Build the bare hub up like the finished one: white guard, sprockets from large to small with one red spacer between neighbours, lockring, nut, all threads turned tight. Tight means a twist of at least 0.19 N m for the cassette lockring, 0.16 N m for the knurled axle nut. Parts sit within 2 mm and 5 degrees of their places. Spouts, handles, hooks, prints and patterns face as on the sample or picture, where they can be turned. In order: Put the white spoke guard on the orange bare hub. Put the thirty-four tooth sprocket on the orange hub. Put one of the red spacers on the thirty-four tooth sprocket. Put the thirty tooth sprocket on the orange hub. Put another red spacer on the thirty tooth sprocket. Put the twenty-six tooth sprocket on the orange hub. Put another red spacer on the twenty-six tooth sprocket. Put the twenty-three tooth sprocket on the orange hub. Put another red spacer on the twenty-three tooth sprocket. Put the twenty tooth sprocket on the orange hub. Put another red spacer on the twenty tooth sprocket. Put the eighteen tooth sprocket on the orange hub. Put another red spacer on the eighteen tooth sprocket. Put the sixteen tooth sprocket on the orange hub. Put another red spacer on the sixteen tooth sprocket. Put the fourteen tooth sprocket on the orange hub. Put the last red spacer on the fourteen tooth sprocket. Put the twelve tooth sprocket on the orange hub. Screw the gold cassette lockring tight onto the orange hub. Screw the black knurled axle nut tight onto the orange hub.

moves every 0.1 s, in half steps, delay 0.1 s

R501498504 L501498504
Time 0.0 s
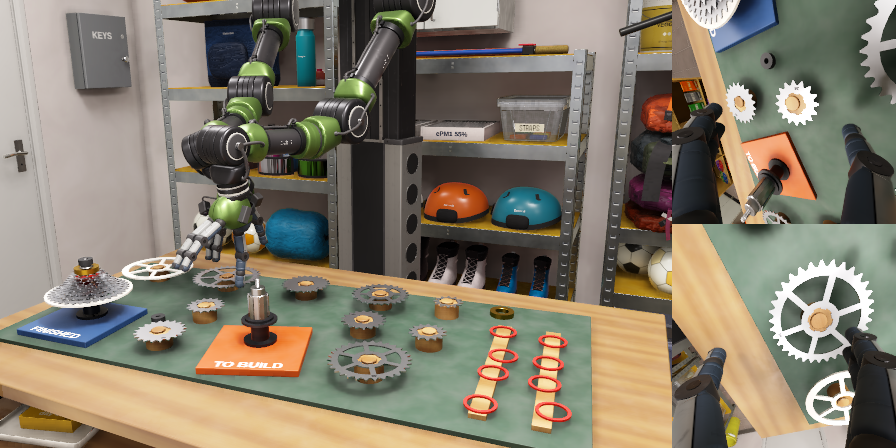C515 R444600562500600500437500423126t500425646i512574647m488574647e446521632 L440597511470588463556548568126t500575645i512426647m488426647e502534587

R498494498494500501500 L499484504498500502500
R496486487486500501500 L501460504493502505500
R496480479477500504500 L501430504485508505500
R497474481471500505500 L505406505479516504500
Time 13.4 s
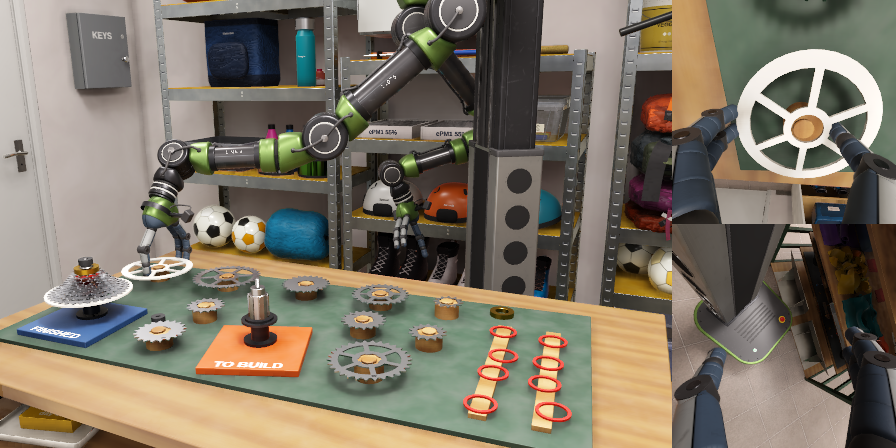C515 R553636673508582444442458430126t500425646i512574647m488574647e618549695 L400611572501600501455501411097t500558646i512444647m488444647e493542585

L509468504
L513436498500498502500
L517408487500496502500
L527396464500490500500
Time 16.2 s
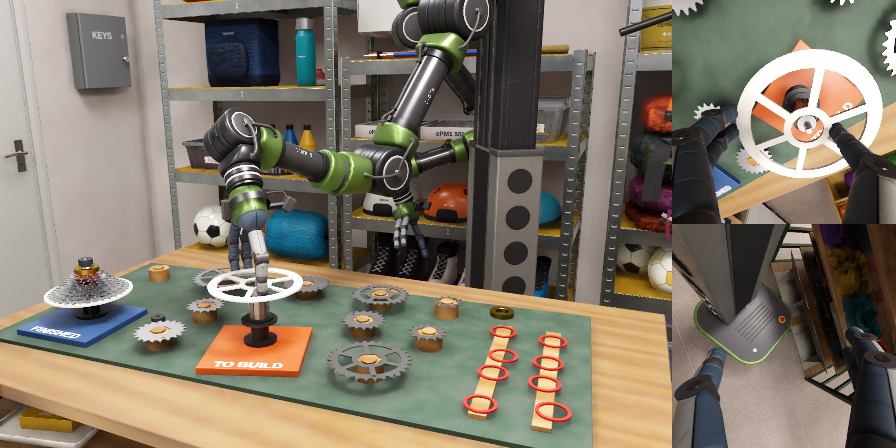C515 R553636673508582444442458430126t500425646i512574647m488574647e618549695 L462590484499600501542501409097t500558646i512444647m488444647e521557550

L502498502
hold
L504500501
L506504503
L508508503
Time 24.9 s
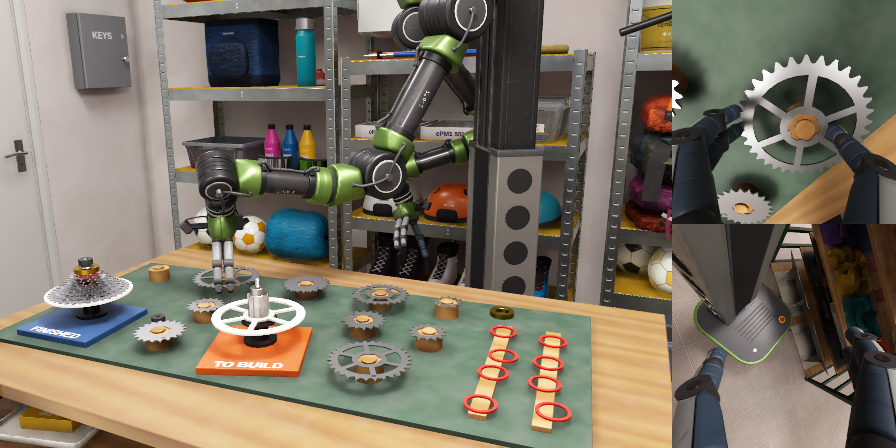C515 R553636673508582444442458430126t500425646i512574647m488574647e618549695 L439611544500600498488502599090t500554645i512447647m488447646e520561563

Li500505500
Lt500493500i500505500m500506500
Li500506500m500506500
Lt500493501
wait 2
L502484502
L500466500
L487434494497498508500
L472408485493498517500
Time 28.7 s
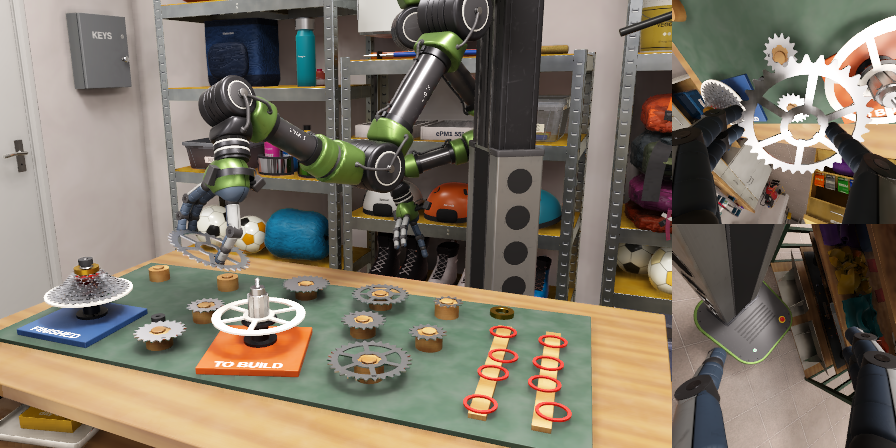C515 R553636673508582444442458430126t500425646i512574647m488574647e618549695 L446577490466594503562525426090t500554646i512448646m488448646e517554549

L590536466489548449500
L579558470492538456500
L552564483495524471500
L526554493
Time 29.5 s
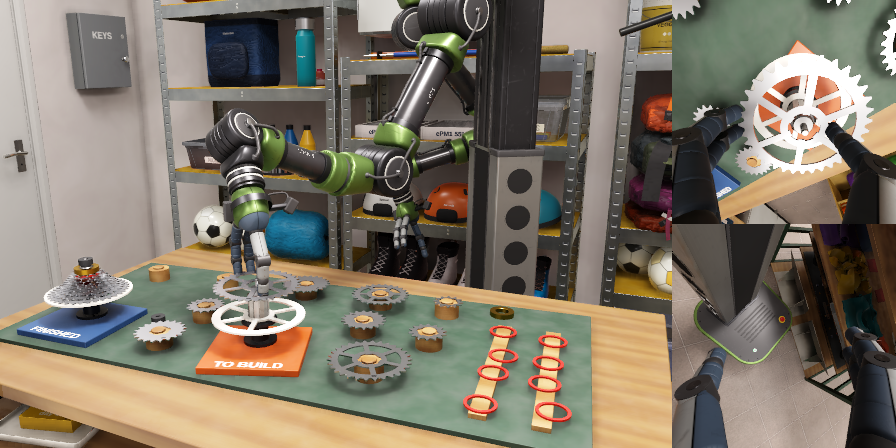C515 R553636673508582444442458430126t500425646i512574647m488574647e618549695 L463590483499600502541502409090t500554646i512448646m488448646e521557550

hold
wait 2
L499496504
hold
hold
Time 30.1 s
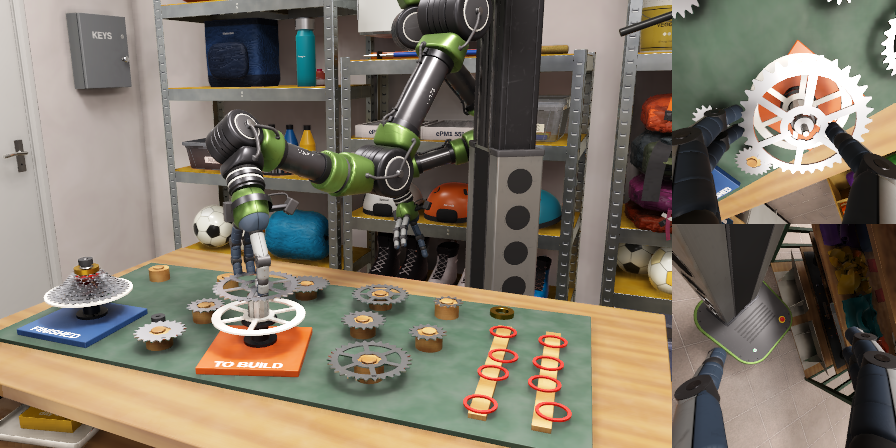C515 R553636673508582444442458430126t500425646i512574647m488574647e618549695 L463590483499600502541502409090t500554646i512448646m488448646e521557550

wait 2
L504502503
L504506503
L504510503
L502512502
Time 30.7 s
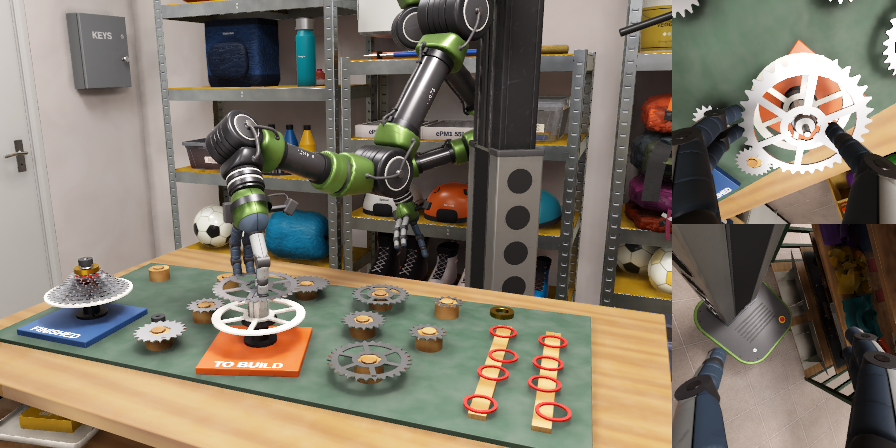C515 R553636673508582444442458430126t500425646i512574647m488574647e618549695 L463591483499600502541502409090t500554646i512448646m488448646e522557550

L502512502
L502514502
L502520502
L502528502
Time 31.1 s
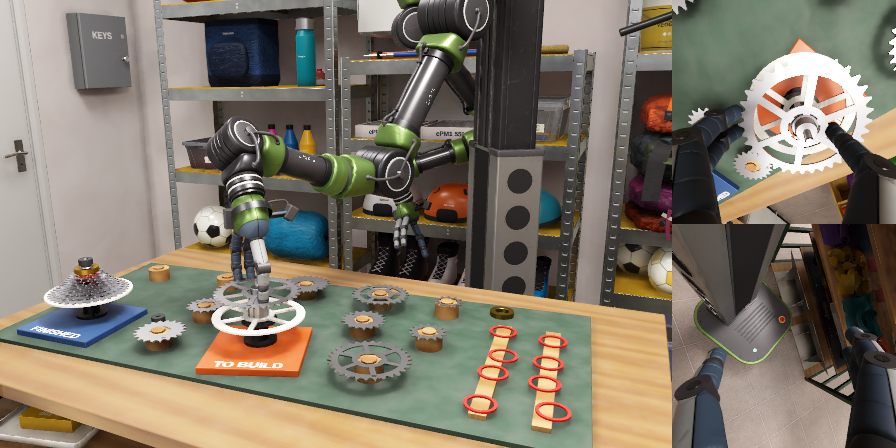C515 R553636673508582444442458430126t500425646i512574647m488574647e618549695 L463594483499600502541502409089t500554646i512448646m488448646e522558551

L502532502
L502530502
L504522503t500493500i500505500m500506500
L504514503t500496500i500504500m500504500
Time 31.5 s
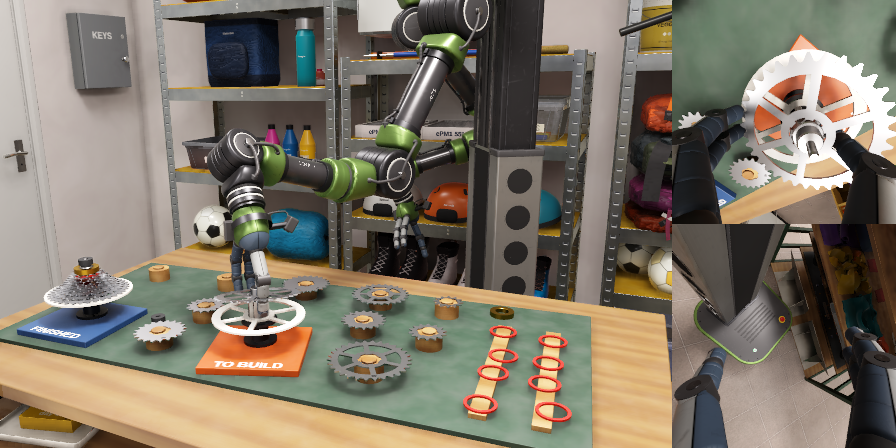C515 R553636673508582444442458430126t500425646i512574647m488574647e618549695 L463600483499600502541502409084t500551646i512450647m488450646e523558551

Lt500501500i500499500m500500501
Lt500504500i500497500m500497500
Lt500505500i500495500m500496500
Lt500506500i500495500m500495500
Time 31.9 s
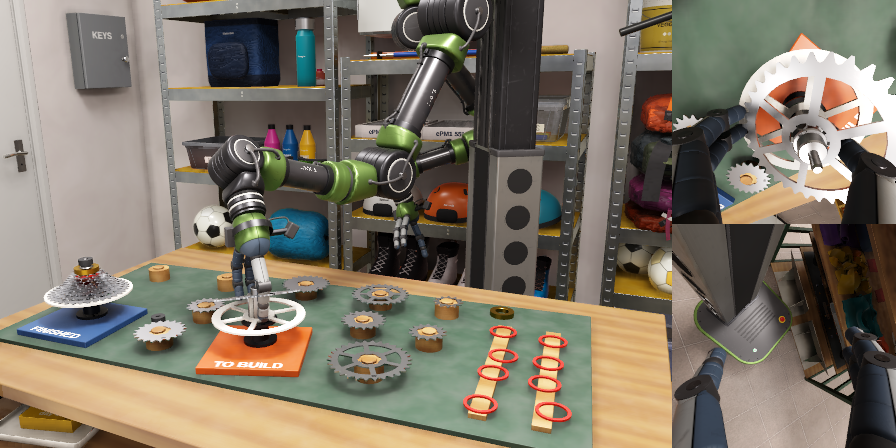C515 R553636673508582444442458430126t500425646i512574647m488574647e618549695 L463601483499600502541502409084t500551646i512450647m488450647e523559551

Lt500506500i500494500m500494500
Lt500509500i500493500m500492500
Lt500506500i500495500m500494500
Lt500503500
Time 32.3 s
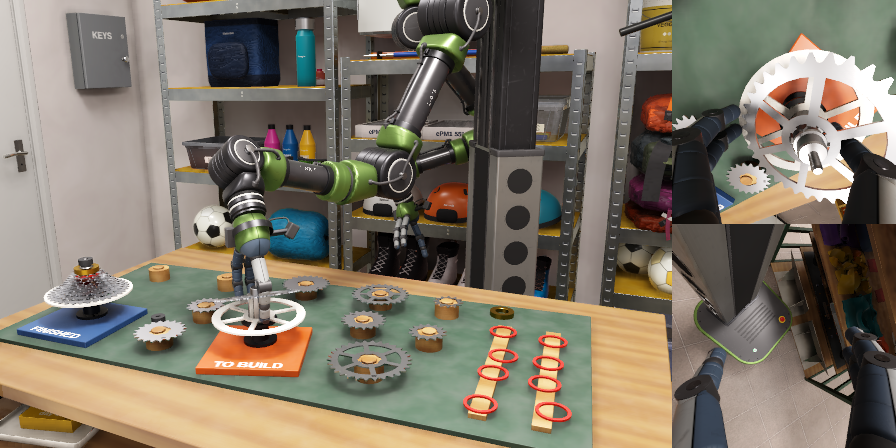C515 R553636673508582444442458430126t500425646i512574647m488574647e618549695 L463601483499600502541502409099t500559646i512443647m488443647e523559551

Lm500499500
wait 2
L502494502490500498500
L501490504483498495500
L501484506473498491500
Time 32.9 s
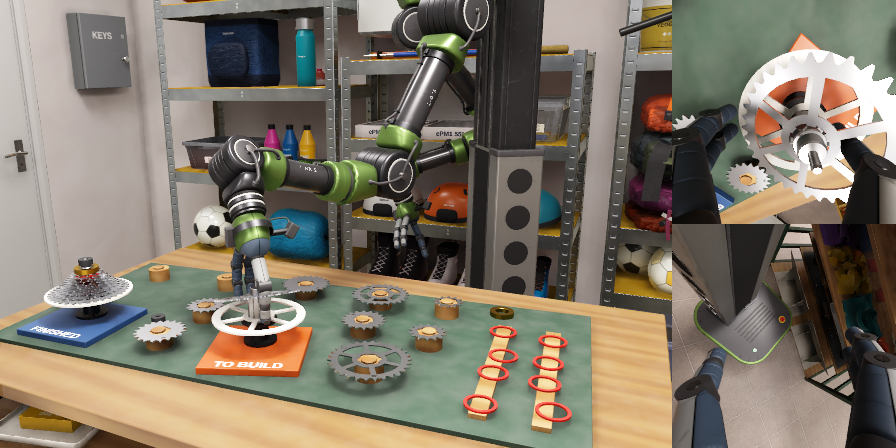C515 R553636673508582444442458430126t500425646i512574647m488574647e618549695 L463601483500600499541500409102t500560646i512441647m488441647e523559553

L499480504469496490500
L501482506467496490500
L501486504469496490500
L501488504475498491500
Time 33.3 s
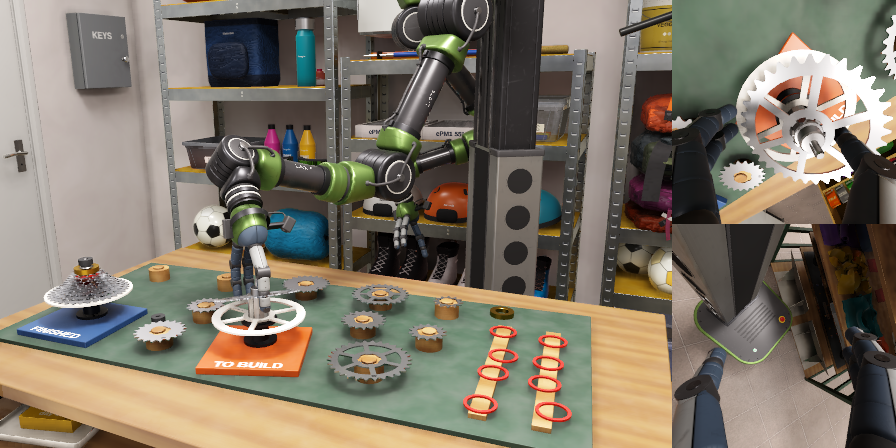C515 R553636673508582444442458430126t500425646i512574647m488574647e618549695 L463598483506598481542481412102t500560646i512441647m488441647e523561557

L502490502483500495500
L502494502
L502496502496500499500
hold
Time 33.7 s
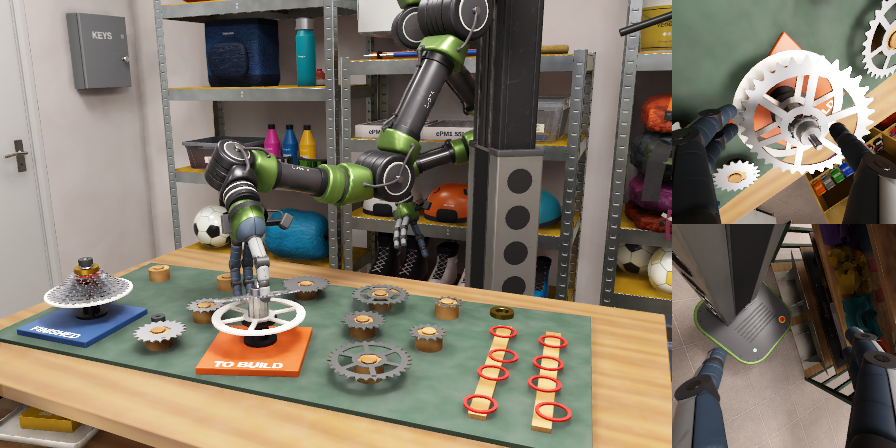C515 R553636673508582444442458430126t500425646i512574647m488574647e618549695 L463597483509596472542471414102t500560646i512441647m488441647e523561559

hold
hold
L502500500
Lt500497500i500504500m500504500
Lt500489500i500510500m500511500
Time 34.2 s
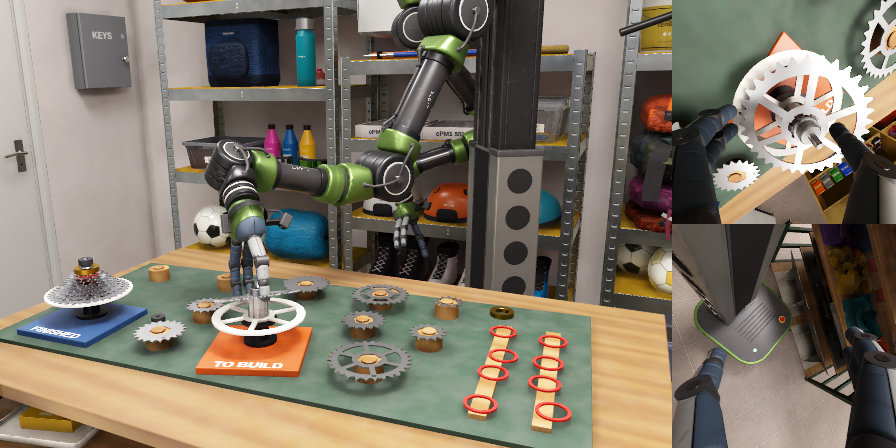C515 R553636673508582444442458430126t500425646i512574647m488574647e618549695 L463597483509595472542470414102t500560646i512441647m488441647e523561559

L504498501t500497500i500503500m500502500
Lt500495501i500505501m500503501
hold
hold
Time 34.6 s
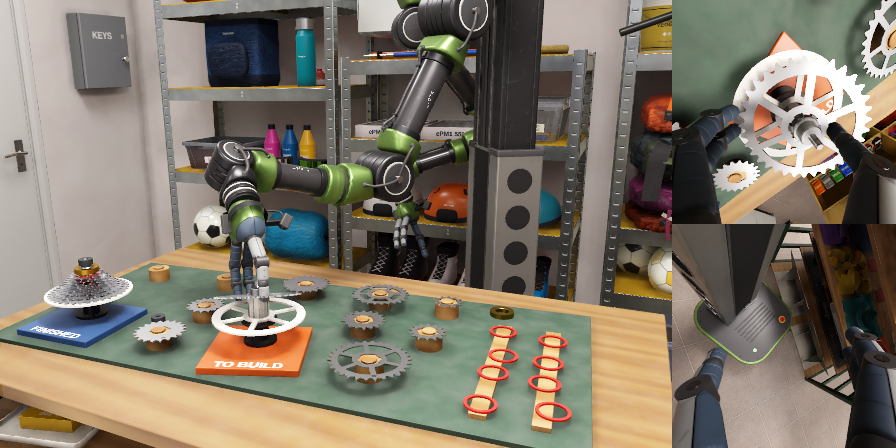C515 R553636673508582444442458430126t500425646i512574647m488574647e618549695 L463597483509595472542471414094t500555646i512443647m488444647e523561559

Lt500497500
hold
hold
hold
hold
L502498500
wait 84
L502498500500500500500
L502498500502500500500
hold
hold
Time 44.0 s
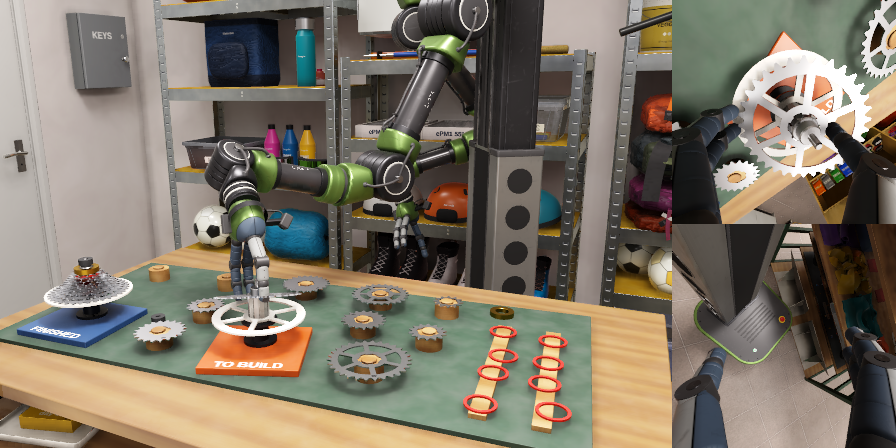C515 R553636673508582444442458430126t500425646i512574647m488574647e618549695 L463597483509596473542471414094t500555646i512443647m488444647e523561558

hold
hold
hold
hold
hold
hold
L504498501
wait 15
L502498500502500502500t500499500i500503500m500502500
Lt500503500i500501500m500499500
Lt500505500i500498500m500497500
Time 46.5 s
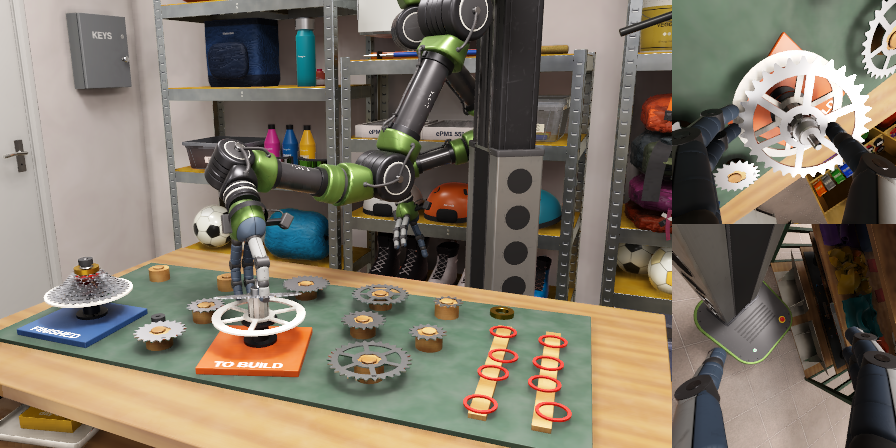C515 R553636673508582444442458430126t500425646i512574647m488574647e618549695 L463597483508596474542472414094t500555646i512443647m488444647e523561558

Lt500506500i500497500m500496500
Lm500497499
Lt500502499
Lt500497499i500504499m500502499
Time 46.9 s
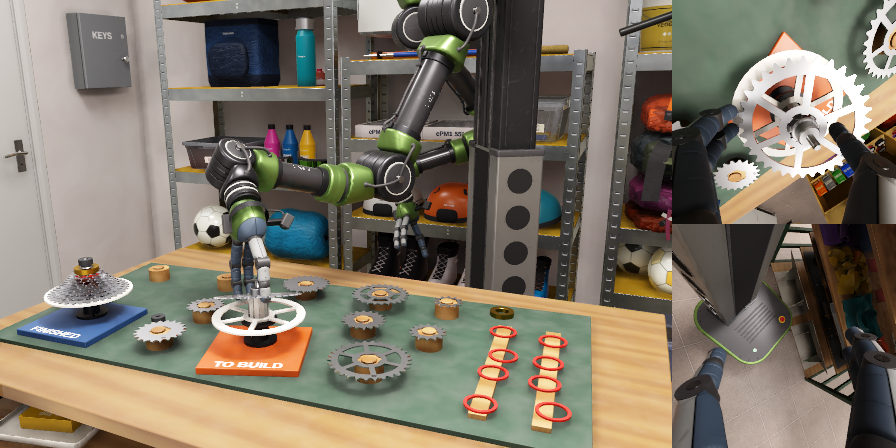C515 R553636673508582444442458430126t500425646i512574647m488574647e618549695 L463597483508596474542473414103t500561646i512441647m488441647e523561558

Lt500489500i500510500m500510500
Lt500498500i500502500m500503500
Lt500494501i500505501m500506501
Lt500495501i500505501m500505501
hold
Lt500495500i500504500m500505500
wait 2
L502496500502500500500
L502494500506500499500
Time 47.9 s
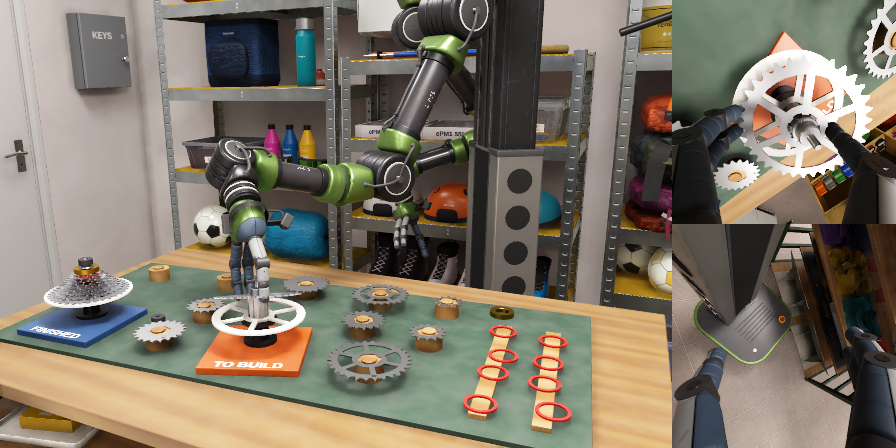C515 R553636673508582444442458430126t500425646i512574647m488574647e618549695 L463597483508596474542473414090t500554646i512447647m488447647e523561558

L502492500510500500500
L502490500514500501500
L502490500520500504500
L502488498522500504500
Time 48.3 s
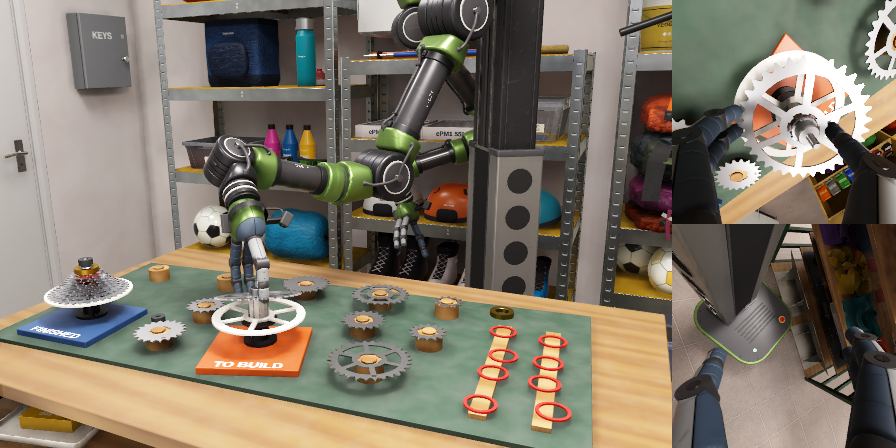C515 R553636673508582444442458430126t500425646i512574647m488574647e618549695 L463596483508598480542479412090t500554646i512447647m488447647e522560556

L504488499524502502500
L504486499524502502500
L502484500524504502500
L504484501522504502500
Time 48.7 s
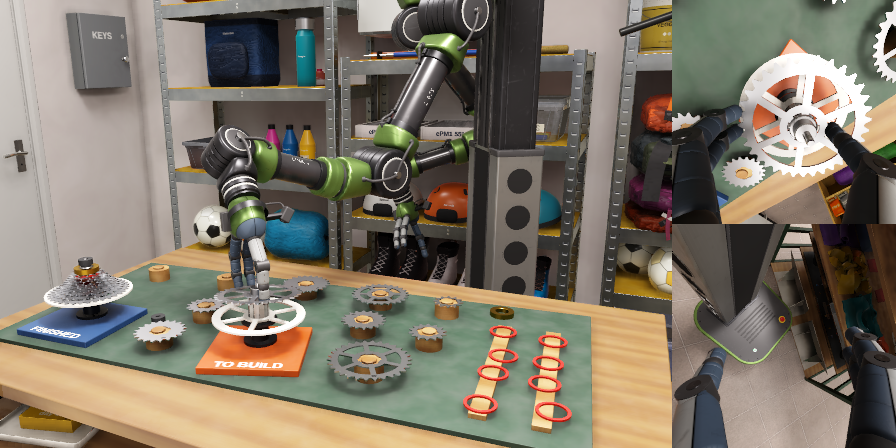C515 R553636673508582444442458430126t500425646i512574647m488574647e618549695 L463594483506600495542493409090t500554646i512447647m488447647e520557551

L502484500518504501500
L502488500512502500500
hold
hold
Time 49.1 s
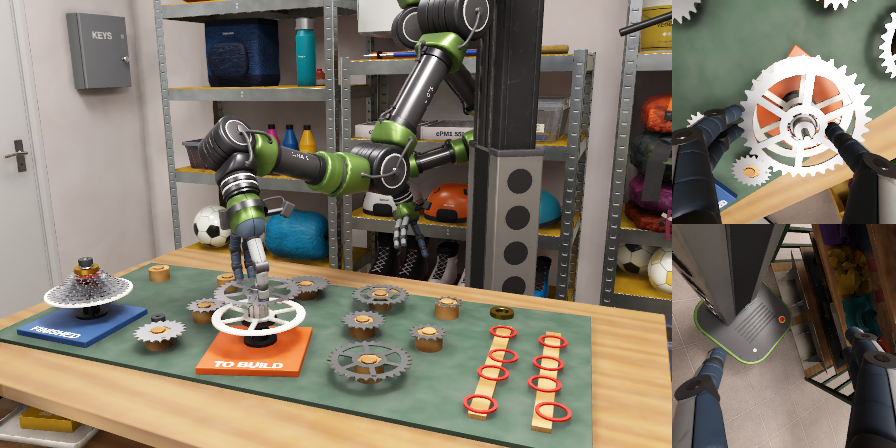C515 R553636673508582444442458430126t500425646i512574647m488574647e618549695 L463592483506600505540503408090t500554646i512447647m488447647e519555548

hold
L504500503
L504502503
L504504503
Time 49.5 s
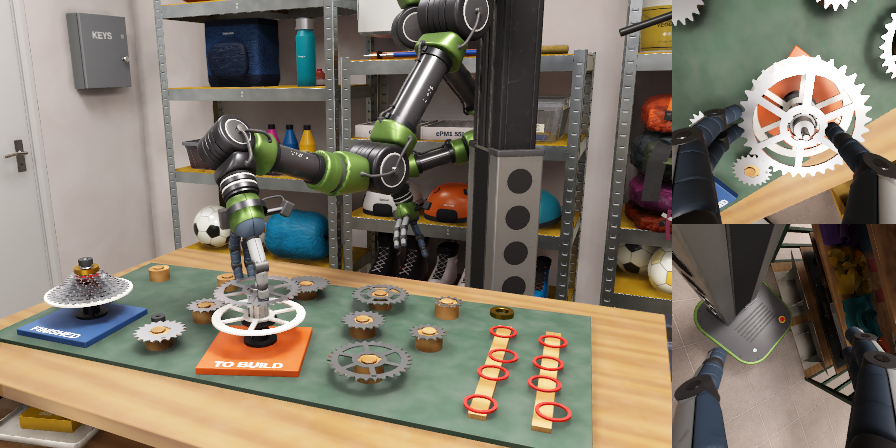C515 R553636673508582444442458430126t500425646i512574647m488574647e618549695 L463593483506600505540503408090t500554646i512447647m488447647e519555548

L502504502
L502506502
L502506502
L502506502
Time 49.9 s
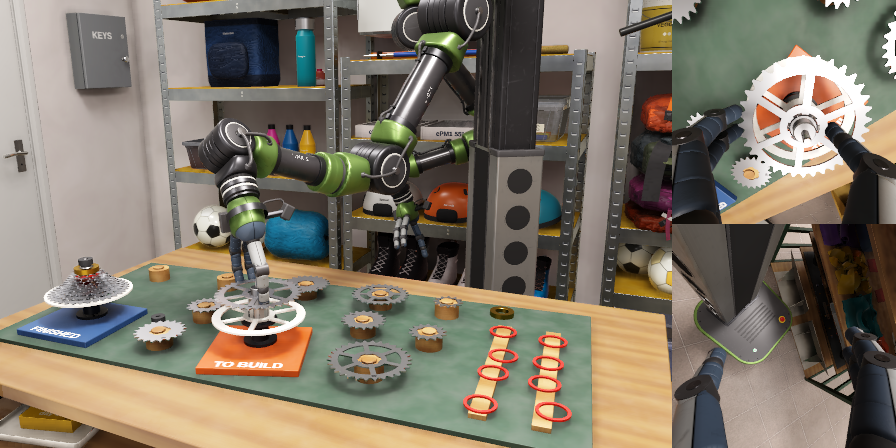C515 R553636673508582444442458430126t500425646i512574647m488574647e618549695 L463594483506600505540503408090t500554646i512447647m488447647e519556549

L502504502
hold
hold
hold
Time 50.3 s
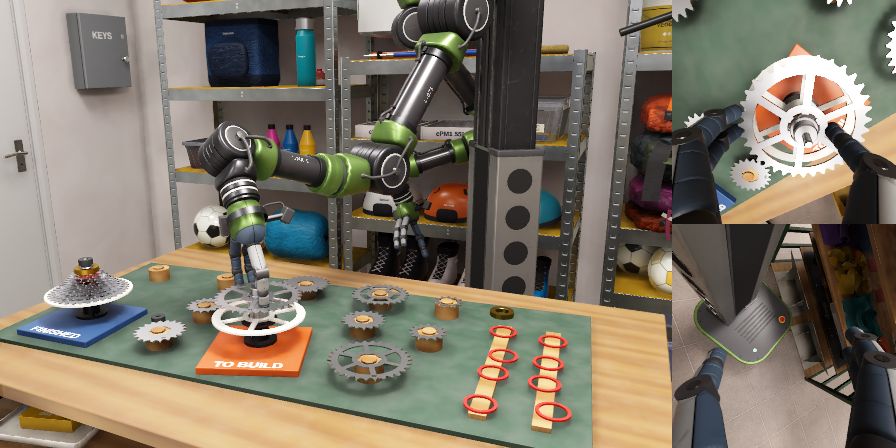C515 R553636673508582444442458430126t500425646i512574647m488574647e618549695 L463595483506600505540503408090t500554646i512447647m488447647e520556549

hold
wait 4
L504504503
L504512503
L504520503
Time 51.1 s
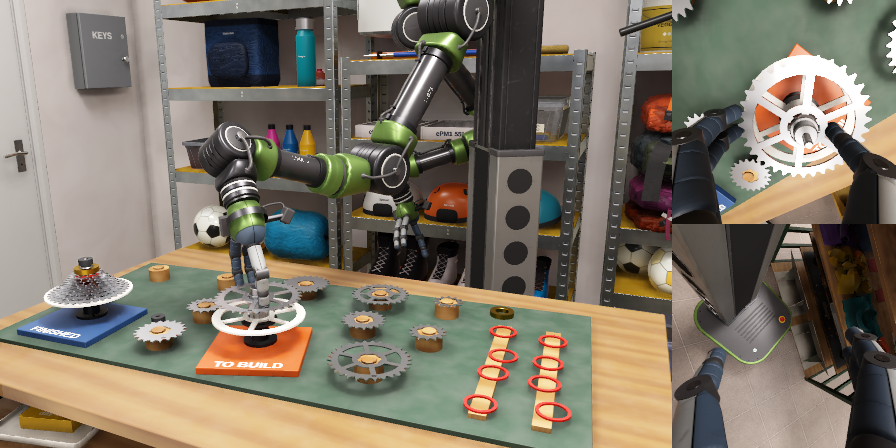C515 R553636673508582444442458430126t500425646i512574647m488574647e618549695 L463596483506600505540503408090t500554646i512447647m488447647e520556549

L502524502
L502520502
L502514502t500496500i500503500m500503500
Lt500499500i500501500m500501500
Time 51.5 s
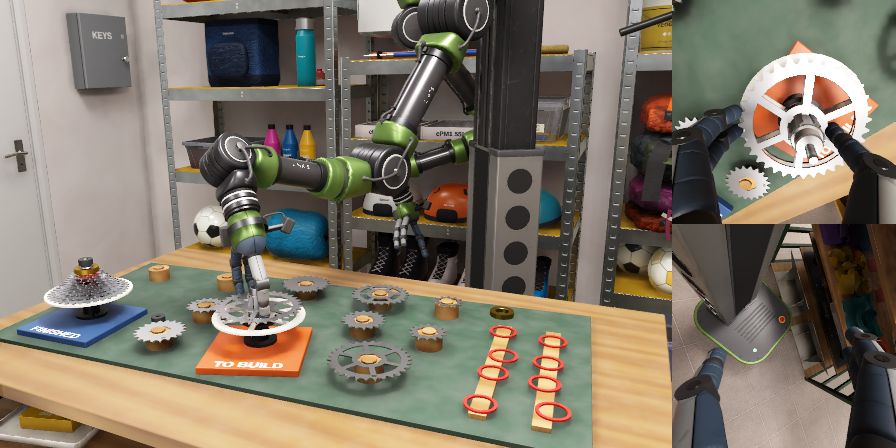C515 R553636673508582444442458430126t500425646i512574647m488574647e618549695 L463600483506600505540503408090t500554646i512447647m488447647e520556549

Lt500501500i500499500m500499500
Lt500502500i500498500m500498500
Lt500503500i500496500m500496500
Lt500504500i500495500m500495500
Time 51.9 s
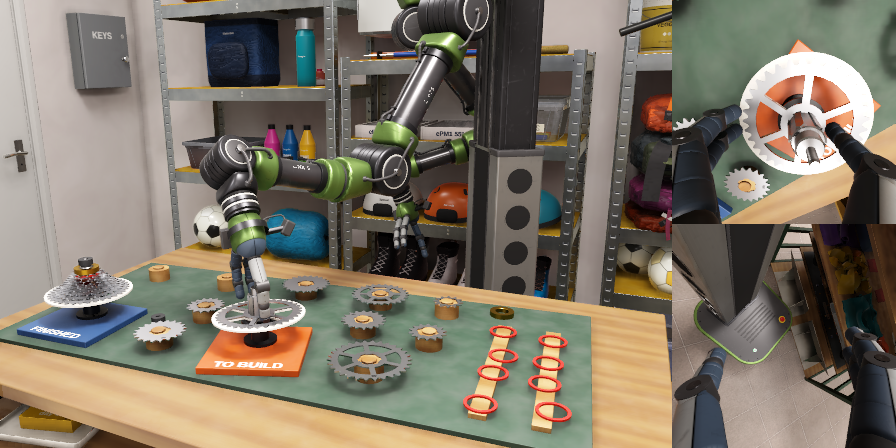C515 R553636673508582444442458430126t500425646i512574647m488574647e618549695 L463600483506600505540503408094t500556646i512445647m488445647e520556549

Lt500504500
hold
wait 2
L502466502
L504432503
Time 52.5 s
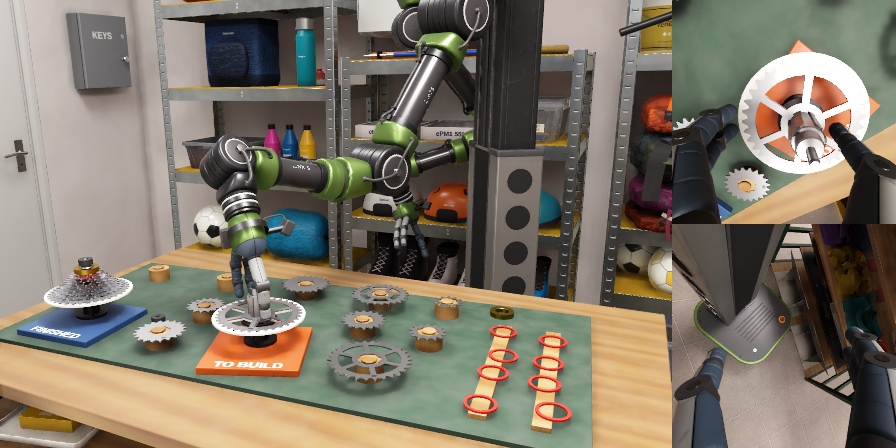C515 R553636673508582444442458430126t500425646i512574647m488574647e618549695 L463600483506600505540503408101t500560646i512442647m488441647e520556549

L506398501500500502500
L516388501500496502500t500496500i500503500m500504500
L551406497498488502500t500488500i500511500m500512500
L590438496495480503500i500511500
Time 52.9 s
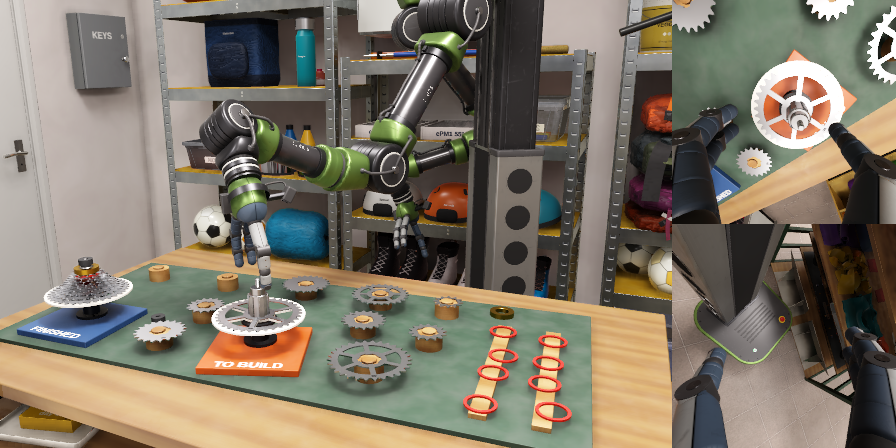C515 R553636673508582444442458430126t500425646i512574647m488574647e618549695 L466582483504600505542502409094t500556646i512444647m488445647e519555547

L619472493493472503500t500489500i500511500m500512500
L629488493493470503500t500489500i500511500m500512500
L632496492493468503500t500488500i500512500m500512500
L631498494493470503500t500494500i500506500m500505500
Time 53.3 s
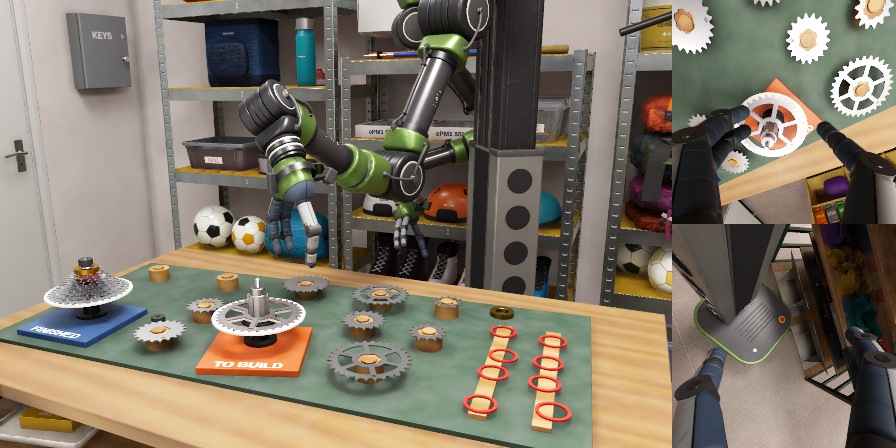C515 R554636673508582444442458430126t500425646i512574647m488574647e618549695 L487578481501600501557500418066t500542646i512458647m488460647e530561550

L631500494493468503500t500496500i500503500m500503500
L631500494493470503500t500497500i500503500m500503500
L630498491496468501500i500502500m500502500
L630498491496470501500t500494499i500505499m500505499
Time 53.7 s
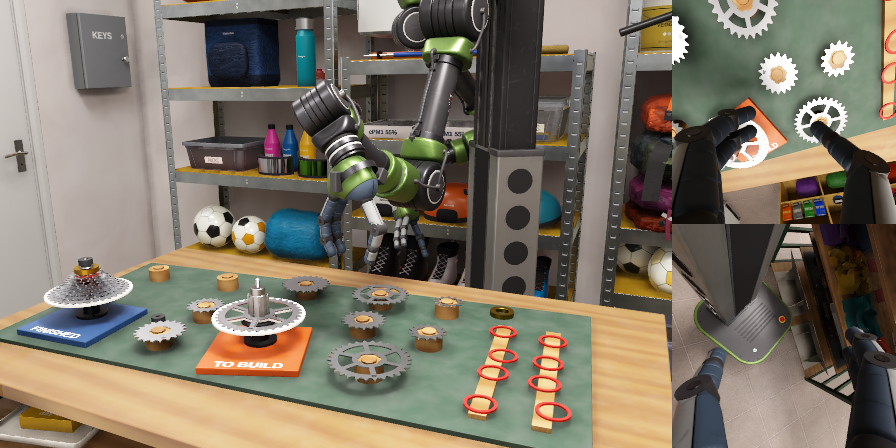C515 R554636673508582444442458430126t500425646i512574647m488574647e618549695 L510579480499600497572499430057t500537646i512463647m488463647e542566554

L630498491498468500500t500499500i500501500m500501500
L629500493498470500500t500495499i500504499m500504499
L629502493498468500500t500501500i500501500m500500501
L630504491498470500500
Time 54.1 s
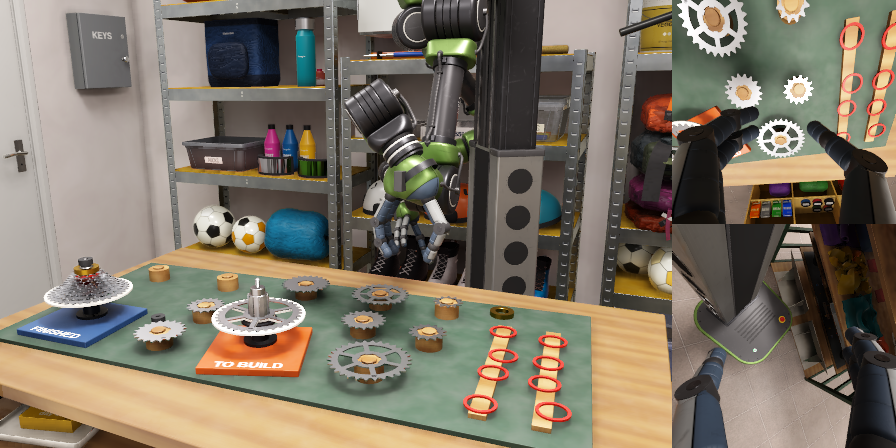C515 R554636673508582444442458430126t500425646i512574647m488574647e618549695 L533579478499600496584499445050t500533645i512466646m488466646e550569556

L630508491498470500500
L628512491500470500500
L625520492500468500500
L625526492502470500500
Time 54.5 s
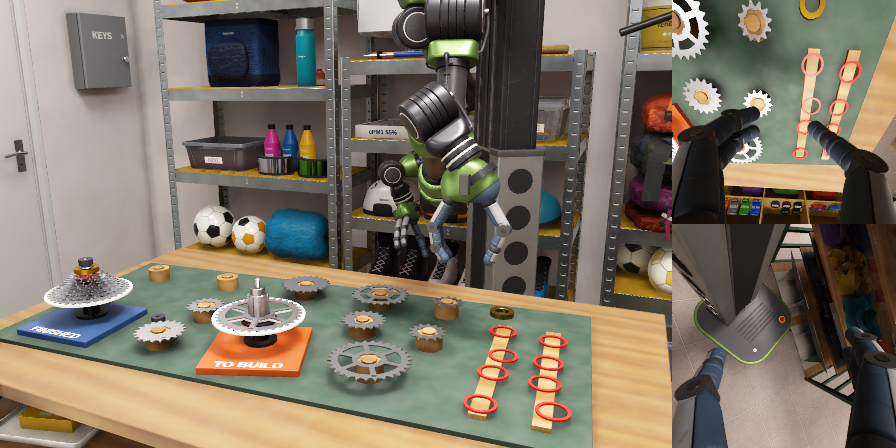C515 R554636673508582444442458430126t500425646i512574647m488574647e618549695 L556581476499600495592499462053t500535645i512465646m488465647e557570557

L623536492504470499500
L618546491504472499500
L607562493504474501500
L592580495504478501500
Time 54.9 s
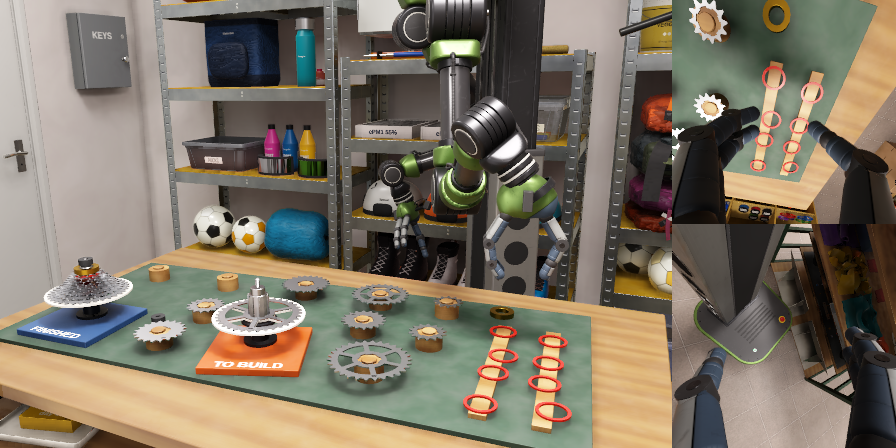C515 R554636673508582444442458430126t500425646i512574647m488574647e618549695 L577589475499600498598501478053t500535645i512465646m488465647e562570557

L565596498504484501500
L541604499502490500500
L518590501
L506566501500498498500
